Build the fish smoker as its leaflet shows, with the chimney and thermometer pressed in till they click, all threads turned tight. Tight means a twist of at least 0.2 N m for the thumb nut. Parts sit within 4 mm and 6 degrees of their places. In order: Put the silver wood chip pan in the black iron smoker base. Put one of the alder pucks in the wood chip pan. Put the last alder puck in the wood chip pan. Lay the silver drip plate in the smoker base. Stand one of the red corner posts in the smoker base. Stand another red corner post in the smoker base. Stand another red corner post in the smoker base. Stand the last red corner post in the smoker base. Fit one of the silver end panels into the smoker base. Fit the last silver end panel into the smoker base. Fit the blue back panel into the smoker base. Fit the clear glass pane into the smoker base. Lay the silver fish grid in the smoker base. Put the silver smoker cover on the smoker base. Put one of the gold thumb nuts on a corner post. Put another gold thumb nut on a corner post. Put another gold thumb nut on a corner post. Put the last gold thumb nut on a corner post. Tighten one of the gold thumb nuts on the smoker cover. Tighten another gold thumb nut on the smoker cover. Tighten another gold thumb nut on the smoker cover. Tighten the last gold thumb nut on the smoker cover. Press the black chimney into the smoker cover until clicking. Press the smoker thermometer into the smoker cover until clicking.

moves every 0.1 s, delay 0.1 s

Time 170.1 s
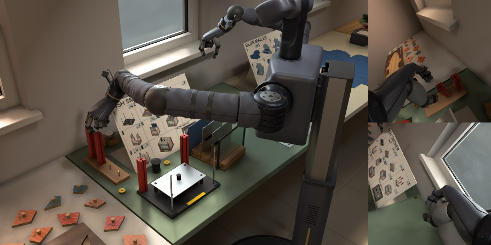C532 R528682689500600500402500518022t515528625i524565625m506566626r490540566l478539560e629653698 L414714589489598514575499566041t515481624i524425625m506425625r490460566l479461559e480652528

L495503506499496501500
hold
L499500499
hold
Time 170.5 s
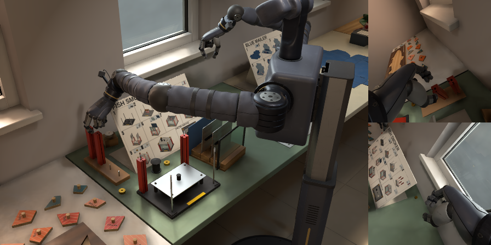C532 R528682689500600500402500518022t515528625i524565625m506566626r490540566l478539560e629653698 L412715592488598512572500570041t515481624i524425625m506425625r490460566l479461559e482655538

hold
hold
L500506500t500499500m500501500
L500513500t500494499i500502500m500503499r500500499
L500516500t500497500i500503500m500503500r500500501
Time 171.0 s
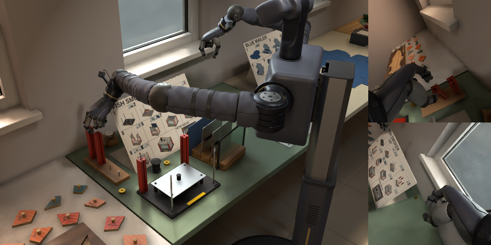C532 R528682689500600500402500518022t515528625i524565625m506566626r490540566l478539560e629653698 L412716592488598512572500570040t515481624i524425625m506425625r490460566l479461559e482655538

L500515500t500496500i500501500m500502500r499500500
L500514500t501491498i500504499m500505499r500500498l500499498
L500512500t500499500i500501500m500501500r500500499l500500501
L500508500t500494499i500504500m500504499r500500499l501500499
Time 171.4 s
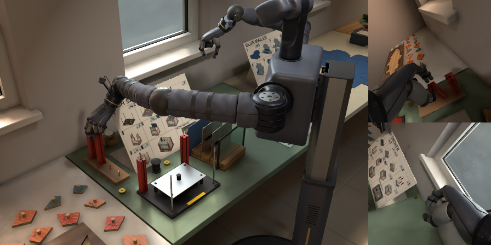C532 R528682689500600500402500518022t515528625i524565625m506566626r490540566l478539560e629653698 L412723592488598512572500570031t515475624i524428625m506429625r490460565l478461559e483659539

Lt499505501i500500501m500498501r500500502l500500501
Lr500500501l500500501
Lm500498501r500500501l500500501
hold
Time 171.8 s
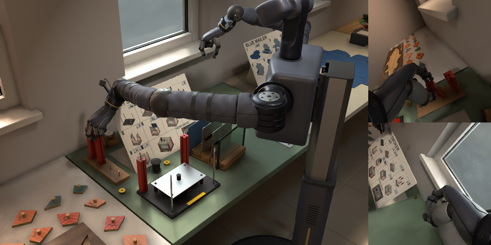C532 R528682689500600500402500518022t515528625i524565625m506566626r490540566l478539560e629653698 L412725592488598512572500570030t515475624i524430625m506430625r490460566l478461559e483660539

Lt500496501i500506500m500505500
hold
Lt500495500i500506500m500506500
Lt500494500i500506500m500505500
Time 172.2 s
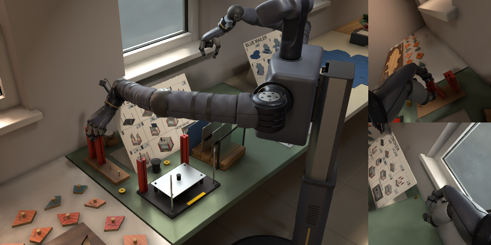C532 R528682689500600500402500518022t515528625i524565625m506566626r490540566l478539560e629653698 L412725592488598512572500570024t515473625i524435626m506433625r490460566l478461560e483660539

Lt500494500i500504500m500505500
Lt500498499i500502499m500501499
Lt501492497i499505498m500503498r500500499l500500499
Lt502485495i499508497m500506497r500500497l501500497
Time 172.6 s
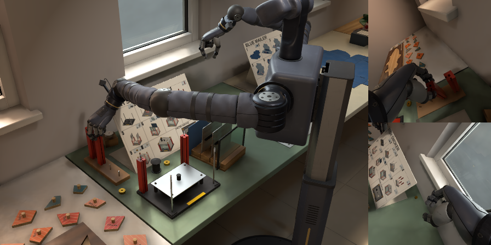C532 R528682689500600500402500518022t515528625i524565625m506566626r490540566l478539560e629653698 L412724592488598512572500570021t515472625i524436626m506436626r490460566l478461560e483660539

Lt502481494i499509497m500508497
Lm499508497r500500497l501499497
Lr500500497l501499498
Lt502483495m499508497l500500498
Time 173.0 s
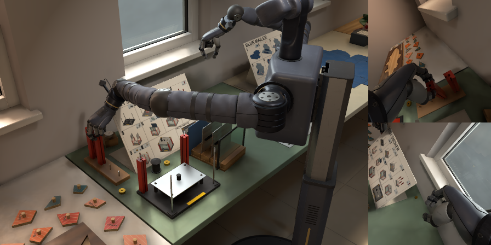C532 R528682689500600500402500518022t515528625i524565625m506566626r490540566l478539560e629653698 L412725592488598512572500570019t515471624i524437625m506436625r490460562l479460556e483660539

Lr500500497l500500498
hold
Lr500499497l500499498
L501499499
hold
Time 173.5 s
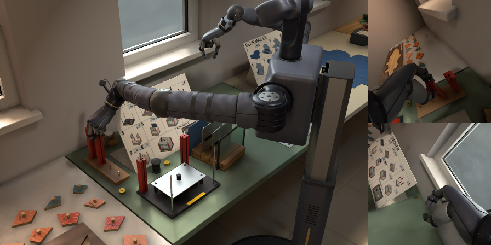C532 R528682689500600500402500518022t515528625i524565625m506566626r490540566l478539560e629653698 L412725592488598512572500570019t515471624i524437625m506437625r490460558l478460553e483660539

Lr500499498l500499498
L500498500
hold
Li498509497r499498499
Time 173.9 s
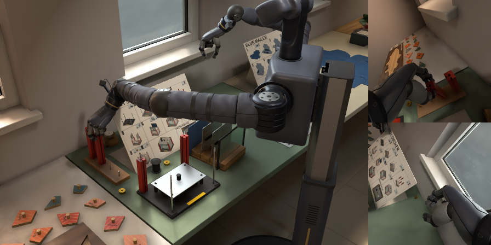C532 R528682689500600500402500518022t515528625i524565625m506566626r490540566l478539560e629653698 L412725592488598512572500570019t515471624i524437625m506437625r490459556l478458551e483660539

L500492500
L500481500
L500473499
L501469499e499481496
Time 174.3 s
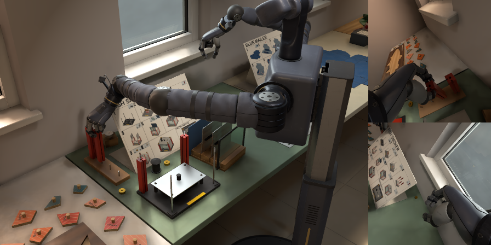C532 R528682689500600500402500518022t515528625i524565625m506566626r490540566l478539560e629653698 L412719592488598512572500570019t515471624i524437625m506437625r490457556l478458551e482658538

L504470498500502500500
L506475495500506500500
L510482492500512500500
L515486488500517500500
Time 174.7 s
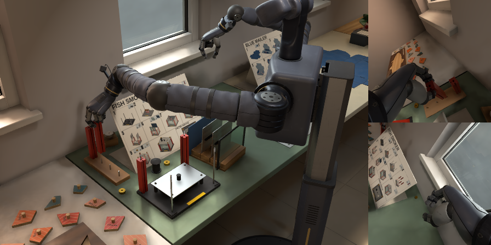C532 R528682689500600500402500518022t515528625i524565625m506566626r490540566l478539560e629654698 L414708590488598513576501565019t515471624i524437625m506437625r490457556l478458551e481651533

L521489484500522500500
L526492482501527500500e499487443
L528495482501530500500
L529497482500530500500
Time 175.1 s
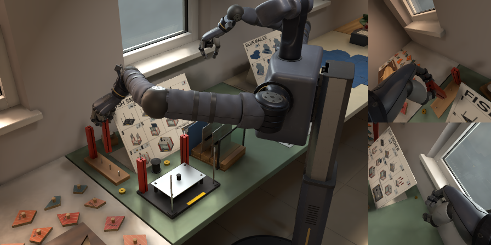C532 R528682689500600500402500518022t515528625i524565625m506566626r490540566l478539560e629653698 L424704584493598517594501534019t515471624i524437625m506437625r490457556l478458551e480645512

L530498483500530499500
L531498485500530499500
L531498486500530499500e513500458
L532499487501530499500e514500463
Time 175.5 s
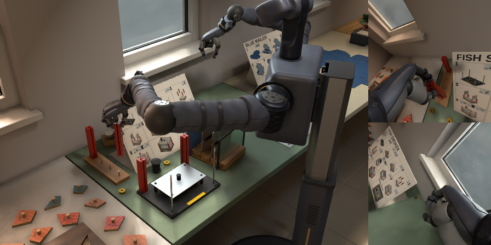C532 R528682689500600500402500518022t515528625i524565625m506566626r490540566l478539560e629653698 L437704577501598518599501489019t514471624i524437625m506437625r490457556l478458551e483645490

L534498489501531499500e515499466
L536498491500531499500
L537496493499530499500
L537494494499529499500
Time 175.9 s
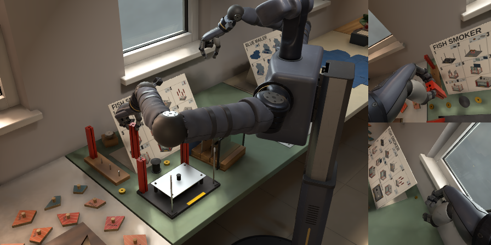C532 R528682689500600500402500518022t515528625i524565625m506566626r490540566l478539560e629653698 L453703572509598515584500446019t514471624i524437625m506437625r490457556l478458551e490645475

L538492495499529499500
L539490495500530499500
L541487496500530499500
L542484496499530499500
